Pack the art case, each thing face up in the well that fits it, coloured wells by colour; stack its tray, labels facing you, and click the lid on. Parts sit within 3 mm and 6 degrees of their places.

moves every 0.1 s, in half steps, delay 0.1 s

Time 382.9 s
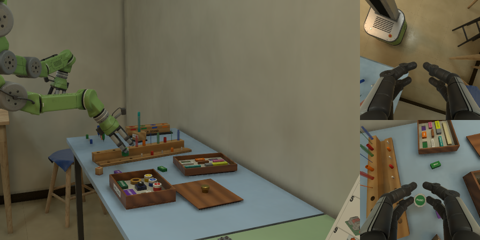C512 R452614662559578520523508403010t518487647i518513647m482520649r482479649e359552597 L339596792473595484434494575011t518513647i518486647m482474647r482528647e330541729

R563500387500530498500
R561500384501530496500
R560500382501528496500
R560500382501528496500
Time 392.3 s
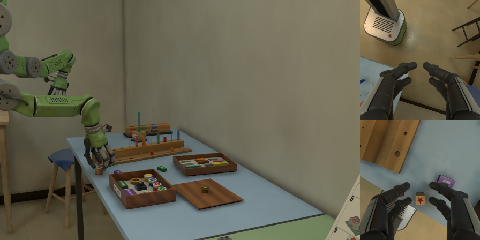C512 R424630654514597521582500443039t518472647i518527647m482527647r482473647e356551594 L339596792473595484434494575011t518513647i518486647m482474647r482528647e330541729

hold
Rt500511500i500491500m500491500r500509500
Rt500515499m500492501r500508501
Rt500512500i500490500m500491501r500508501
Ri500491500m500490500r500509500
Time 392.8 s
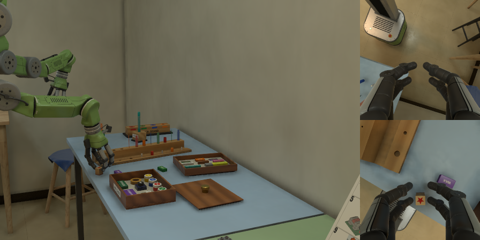C512 R424630654515597521582500443020t518484647i518520647m482521648r482480647e356551594 L339596792473595484434494575011t518513647i518486647m482474647r482528647e330541729

Ri500494500m500490499r500510499
Rm500489498r500511498
Rm500487497r500512498
Rr500512497
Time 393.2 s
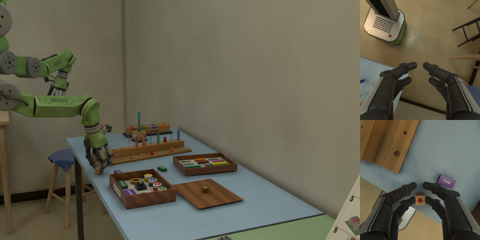C512 R424630654515597521582500443011t518487647i518513647m482517649r482483649e356551594 L339596792473595484434494575011t518513647i518486647m482474647r482528647e330541729

hold
Rr500512496
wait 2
R507494495502496500500
R518484489502492498500
R545462475501482496500
R572444457501472494500
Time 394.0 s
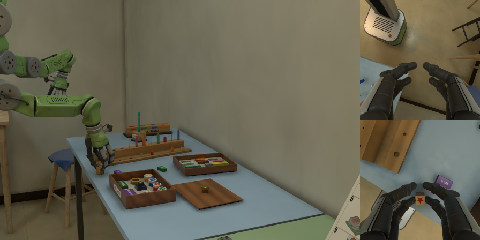C512 R427628652514596522585500447010t518487647i518513647m482517649r482483649e357550595 L339596792473595484434494575011t518513647i518486647m482474647r482528647e330541729

R591440440503462492500
R595448426504456490500
R593466416504454490500
R586484409504454490500
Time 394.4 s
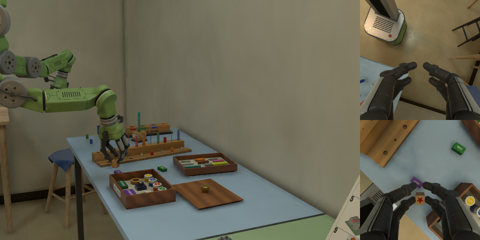C512 R449615637512595530597495478010t518487647i518513647m482517649r482483649e368548596 L339596792473595484434494575011t518513647i518486647m482474647r482528647e330541729

R577494403506454491500
R567498398505454493500
R557500388505452493500
R547500384507454493500
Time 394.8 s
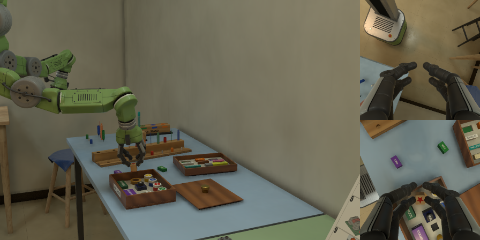C512 R463615618506593536599491507010t518487647i518513647m482517649r482483649e384547591 L339596792473595484434494575011t518513647i518486647m482474647r482528647e330541729

R536498390507460493500
R526498405505466495500
R514498437503476496500
R505498468500488498500
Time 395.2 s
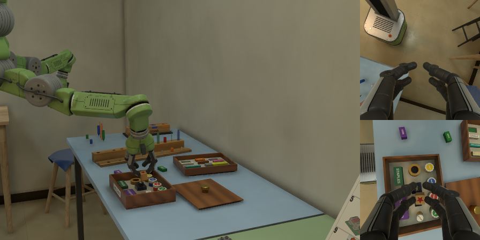C512 R470615597499591542593486534010t518487647i518513647m482517649r482483649e397544583 L339596792473595484434494575011t518513647i518486647m482474647r482528647e330541729

R500500488
hold
hold
hold
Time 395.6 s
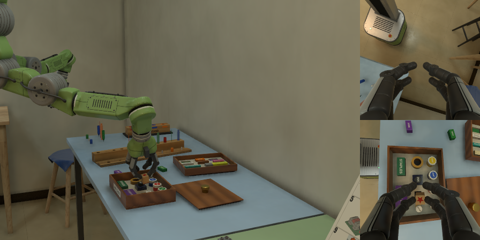C512 R470615594498591542592485537010t518487647i518513647m482517649r482483649e397544582 L339596792473595484434494575011t518513647i518486647m482474647r482528647e330541729

hold
R498502498
R498508498
R498520498
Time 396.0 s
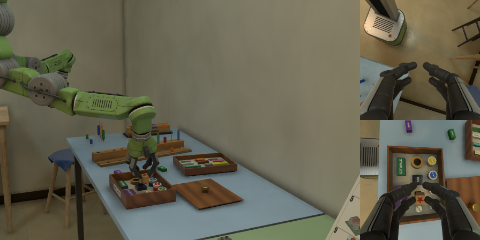C512 R470615594498591542592485537010t518487647i518513647m482517649r482483649e397544582 L339596792473595484434494575011t518513647i518486647m482474647r482528647e330541729

R500530500
R500536500
R498536498
R498526498
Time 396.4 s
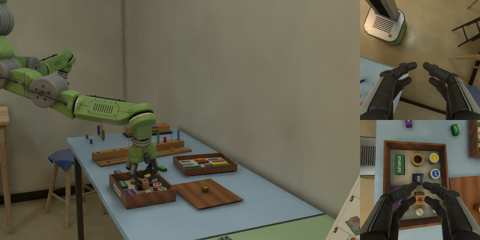C512 R471622594497591542592485537010t518487647i518513647m482517649r482483649e399546582 L339596792473595484434494575011t518513647i518486647m482474647r482528647e330541729

R498514498
R496504497
R495500495
R495500493
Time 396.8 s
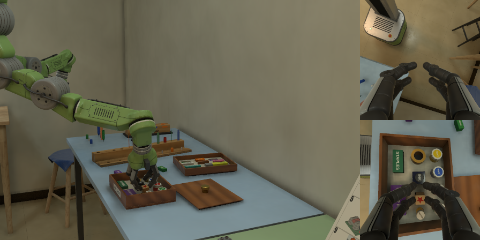C512 R470625594498591542592485537010t518487647i518513647m482517649r482483649e399547582 L339596792473595484434494575011t518513647i518486647m482474647r482528647e330541729

hold
R500502500491500505500
R501504506480500509500
R502506512474500510500
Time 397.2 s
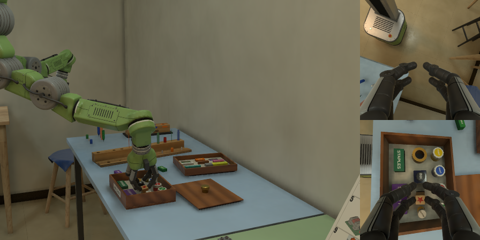C512 R471626594496592538592489538010t518487647i518513647m482517649r482483649e400546583 L339596792473595484434494575011t518513647i518486647m482474647r482528647e330541729

R504506513474500510500
R503502507483500507500
hold
hold
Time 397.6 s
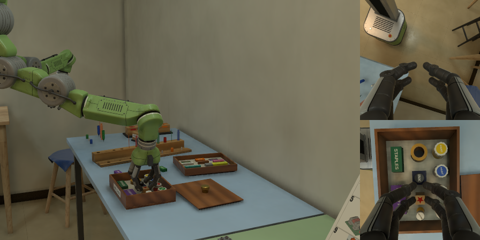C512 R471627595490597524592500538010t518487647i518513647m482517649r482483649e403544587 L339596792473595484434494575011t518513647i518486647m482474647r482528647e330541729

hold
R498498500
hold
R498498502
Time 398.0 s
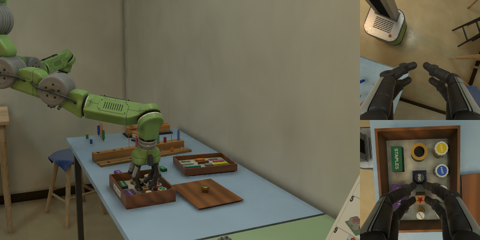C512 R471627595490597524592500538010t518487647i518513647m482517649r482483649e403544587 L339596792473595484434494575011t518513647i518486647m482474647r482528647e330541729

hold
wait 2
Ri500502500m500503500r500497500
Rm500505500r500495500
Rm500506500r500495500
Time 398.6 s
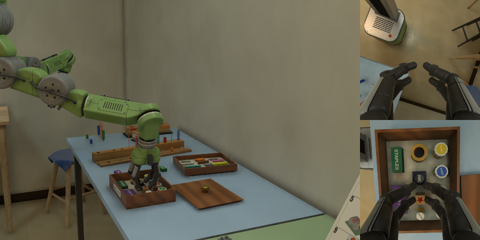C512 R471627596490597524592500538011t518487647i518514647m482518649r482482649e403544587 L339596792473595484434494575011t518513647i518486647m482474647r482528647e330541729

Rm500503500r500497500
Rm500500499r500500499
Rm500499498r500501498
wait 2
Rm500501499r500499499
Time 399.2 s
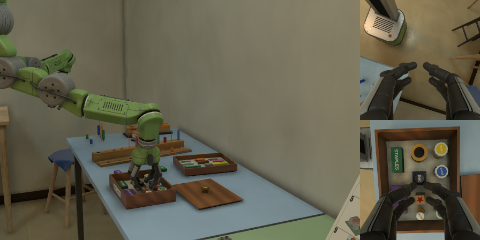C512 R471627596490597524592500538012t518487647i518515647m482521647r482479647e403544587 L339596792473595484434494575011t518513647i518486647m482474647r482528647e330541729

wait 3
R498492500t500495500i500503500m500497500r500503500
R498480500t500490500i500509500m500503500r500497500
R496464501500498500500t500485500i500514500m500509500r500491500
R493456507500492500500t500483500i500517500m500515500r500485500
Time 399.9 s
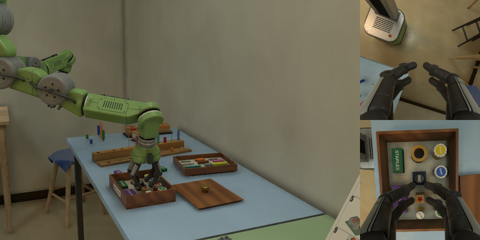C512 R471624596490597524592500538024t518480647i518520647m482522647r482479647e402543587 L339596792473595484434494575011t518513647i518486647m482474647r482528647e330541729

R481466527500476500500t500487500i500514500m500513500r500487500
R468480549500456500500
R454492570500438500500
R448498585502426502500
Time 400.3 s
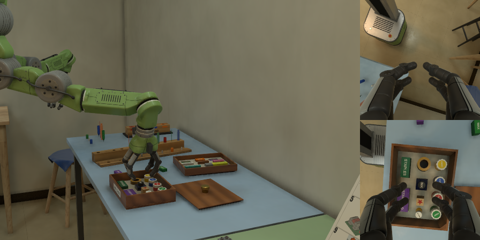C512 R466618603485597521581500559055t518465647i518535647m482535647r482465647e398543592 L339596792473595484434494575011t518513647i518486647m482474647r482528647e330541729

R442500592502420502500
R442498594500418500500
R442498592500418500500e478512547
R440500592500418502500e480512547
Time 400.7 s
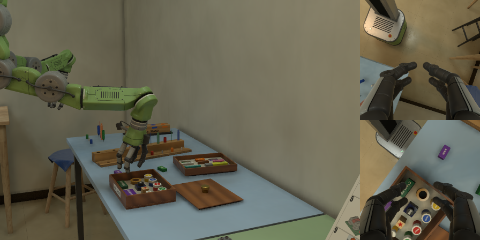C512 R454618623476597508534500594056t518464647i518536647m482536647r482464647e393545602 L339596792473595484434494575011t518513647i518486647m482474647r482528647e330541729

R440500594502418502500e480510549 Le502500502
R440500592502420502500
R446504580502428502500
R454510570502440500500
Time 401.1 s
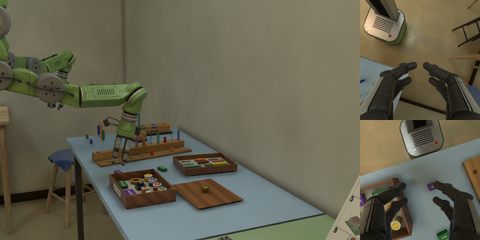C512 R441618643475597493474500597056t518464647i518536647m482536647r482464647e389547612 L339596792473595484434494575011t518513647i518486647m482474647r482528647e330541729

R471514544502460500500
R485516520500480500500
R493510507502492500500
R498504500
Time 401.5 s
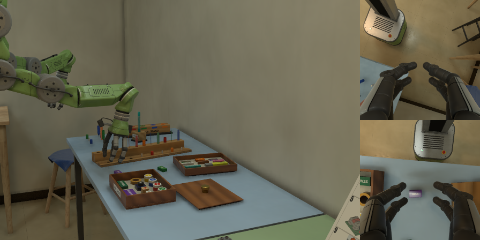C512 R436621651478597486450500586056t518464647i518536647m482536647r482464647e387548616 L339596792473595484434494575011t518513647i518486647m482474647r482528647e330541729

hold
R498500498
hold
hold
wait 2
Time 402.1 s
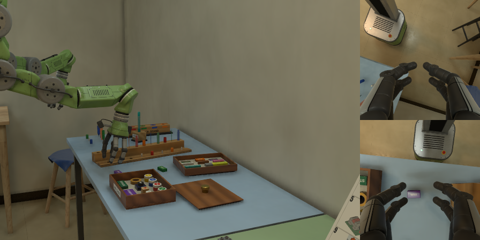C512 R435622651478597487449500586056t518464647i518536647m482536647r482464647e387549615 L339596792473595484434494575011t518513647i518486647m482474647r482528647e330541729

R501498496
R501498494
hold
hold
hold
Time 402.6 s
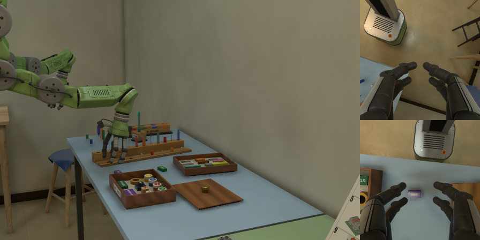C512 R436621651478597487449500586056t518464647i518536647m482536647r482464647e387549615 L339596792473595484434494575011t518513647i518486647m482474647r482528647e330541729

Rt500519500i500489500m500488500r500483500
Rt500518500i500490501
Rt500518499i500490501m500488500r500485500
Rt500509499i500490500m500491499
Ri500489500m500494500
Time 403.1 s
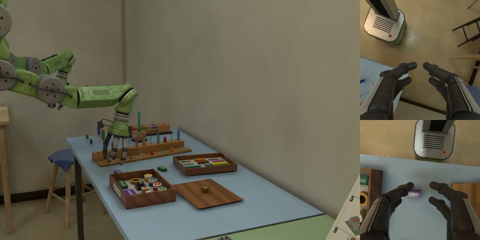C512 R436621651478597487450500586026t518484647i518526648m482524647r482448647e387549615 L339596792473595484434494575011t518513647i518486647m482474647r482528647e330541729

Ri500489499
Ri500492499
hold
hold
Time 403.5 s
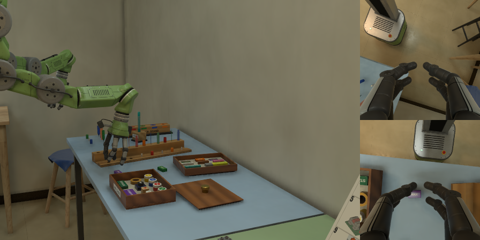C512 R436621651478597487450500586011t518487646i518514647m482520647r482446647e387549615 L339596792473595484434494575011t518513647i518486647m482474647r482528647e330541729

R500508498
R500518498
R501538496
R499550496
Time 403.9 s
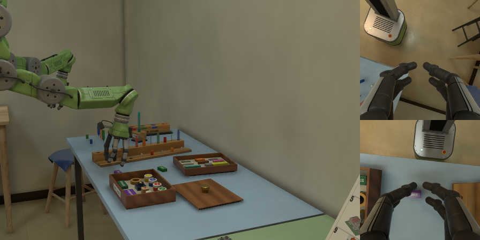C512 R436624651477597487450500586010t518487646i518513647m482519647r482446647e388550616 L339596792473595484434494575011t518513647i518486647m482474647r482528647e330541729

R499542496
R498526498
R498512498
hold
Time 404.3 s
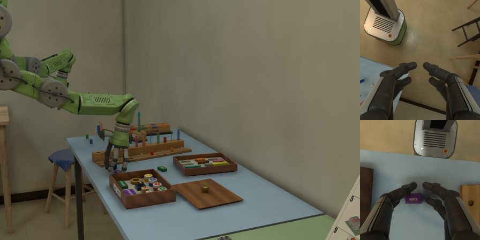C512 R436632651477597487449500586010t518487646i518513647m482519647r482446647e389552616 L339596792473595484434494575011t518513647i518486647m482474647r482528647e330541729

hold
Rm500492500r500509500
Rm500490499r500517500
Rm500490499r500517500
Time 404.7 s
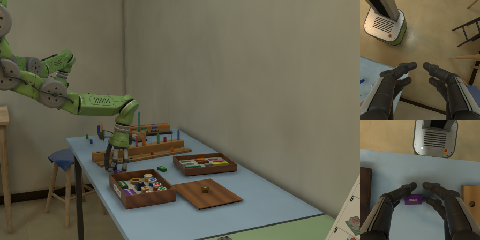C512 R436633651478597487449500586010t518487646i518513647m482514647r482454647e388552616 L339596792473595484434494575011t518513647i518486647m482474647r482528647e330541729

Rm500492499r500512500
Rm500492498r500510499
Rm500488496r500514498
Rm500486495
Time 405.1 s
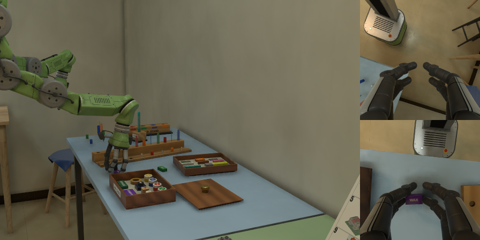C512 R436632651478597487450500586010t518487646i518513647m482511647r482460647e388552616 L339596792473595484434494575011t518513647i518486647m482474647r482528647e330541729

Rm500485494r500514498
Rm500484493
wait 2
R505494497498494500500
R511484496498488500500
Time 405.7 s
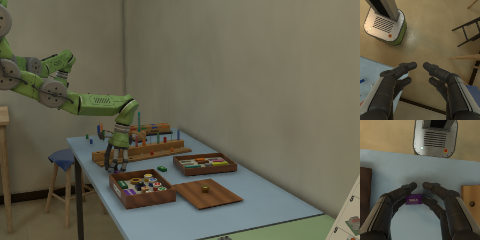C512 R436632651478597486448500585010t518487646i518513647m482510647r482460647e389552616 L339596792473595484434494575011t518513647i518486647m482474647r482528647e330541729

R528464492498472502500
R544446489495454503500
R559436485491440503500
R568438483490430500500
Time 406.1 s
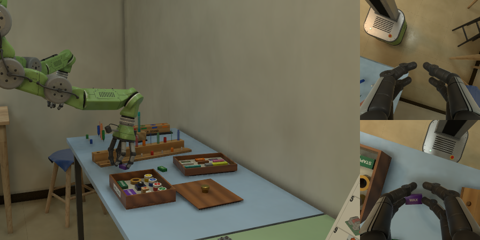C512 R446622648482596477424502565010t518487646i518513647m482510647r482460647e394547620 L339596792473595484434494575011t518513647i518486647m482474647r482528647e330541729

R570454481490426498500
R570472481490424498500
R570488479490424496500
R570496481491426494500
